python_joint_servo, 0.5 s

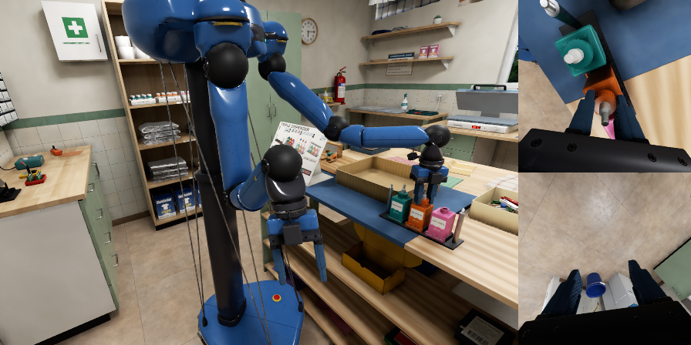R joints 46 -3 134 0 -112 34, 326 -471 181, 22 -23 -95, 96 20 18, 69. L joints -16 44 52 0 -96 -59, 657 57 117, 1 0 -100, 96 27 1, 30. Torso joints 796. Base. Camera 391 -864 555, -32 87 -36, 94 32 -5
right.servo_j([0.804, -0.053, 2.332, -0.002, -1.952, 0.588])
right.gripper.move(0.069)
left.servo_j([-0.271, 0.765, 0.915, -0.005, -1.675, -1.026])
left.gripper.move(0.030)
torso.move(0.796)
base.move(0.000, 0.000, 0.000)

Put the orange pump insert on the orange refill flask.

right.servo_j([0.802, -0.052, 2.331, -0.003, -1.952, 0.589])
left.servo_j([-0.268, 0.769, 0.900, 0.002, -1.672, -2.102])
left.gripper.move(0.000)
